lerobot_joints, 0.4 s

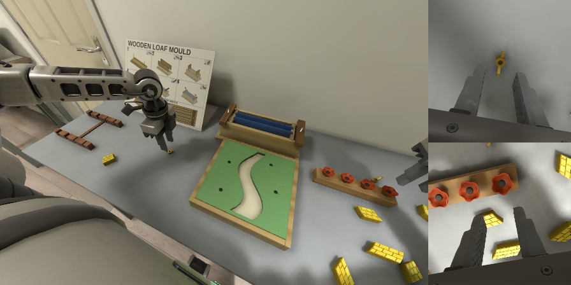R joints 80 57 -76 94 -95 96 34, 471 -307 972, 0 0 -100, 3 -100 0, 33. L joints 93 76 -106 116 -95 78 -40, 367 339 908, 0 0 -100, 99 16 0, 33. Torso joints 426. Base. Head 26 47. Camera 112 35 1298, 61 30 -73, 44 -90 0
{"right_j1.pos": 80.2, "right_j2.pos": 56.7, "right_j3.pos": -76.3, "right_j4.pos": 93.8, "right_j5.pos": -95.1, "right_j6.pos": 95.6, "right_j7.pos": 34.3, "right_grip.pos": 30, "left_j1.pos": 92.8, "left_j2.pos": 76.0, "left_j3.pos": -105.9, "left_j4.pos": 116.1, "left_j5.pos": -95.2, "left_j6.pos": 78.0, "left_j7.pos": -40.5, "left_grip.pos": 30, "t1.pos": 425.8, "forward.pos": 0.0, "left.pos": 0.0, "turn_left.pos": 0.0, "pan.pos": 25.8, "tilt.pos": 47.1}

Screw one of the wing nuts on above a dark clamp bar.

{"right_j1.pos": 80.2, "right_j2.pos": 56.7, "right_j3.pos": -76.3, "right_j4.pos": 93.7, "right_j5.pos": -95.1, "right_j6.pos": 95.6, "right_j7.pos": 34.3, "right_grip.pos": 30, "left_j1.pos": 95.7, "left_j2.pos": 75.5, "left_j3.pos": -109.5, "left_j4.pos": 115.9, "left_j5.pos": -94.9, "left_j6.pos": 76.8, "left_j7.pos": -40.2, "left_grip.pos": 30, "t1.pos": 425.7, "forward.pos": 0.0, "left.pos": 0.0, "turn_left.pos": 0.0, "pan.pos": 25.8, "tilt.pos": 47.1}
